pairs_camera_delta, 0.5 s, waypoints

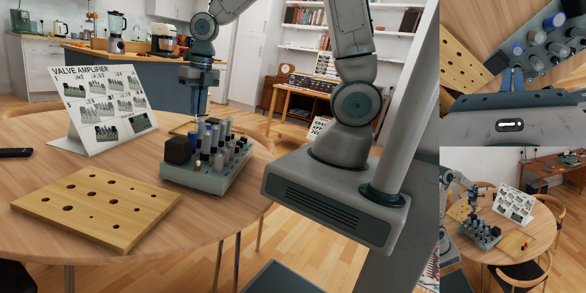R -70 -108 792, -13 93 35, 78 -12 62, 5. Base. Camera 1128, 13 -93 -35

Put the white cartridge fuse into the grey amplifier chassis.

position x=+108 y=-74 z=+149 rotation rx=-1.9 ry=+13.0 rz=+4.6 grip=-5 | base forward=+0 left=+0 turn_left=+0.0
